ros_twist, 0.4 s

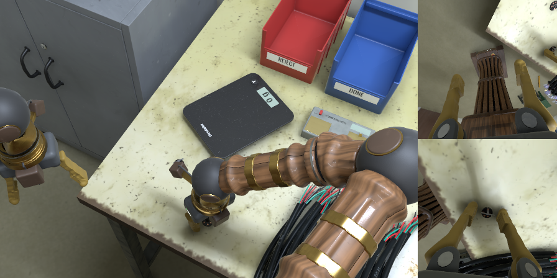R 362 -322 19, 11 3 -99, 26 -97 0, 40. L 426 -60 193, 0 0 -100, 0 -100 0, 100. Camera 15 -222 897, 51 -15 -85, -29 -96 0

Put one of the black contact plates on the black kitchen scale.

right_twist: {linear: {x: 0.002, y: -0.001, z: 0.001}, angular: {x: 0.00, y: 0.00, z: 0.00}}
right_gripper: {position: 0.000}
left_twist: {linear: {x: 0.000, y: 0.000, z: 0.000}, angular: {x: 0.00, y: 0.00, z: 0.00}}
left_gripper: {position: 0.100}
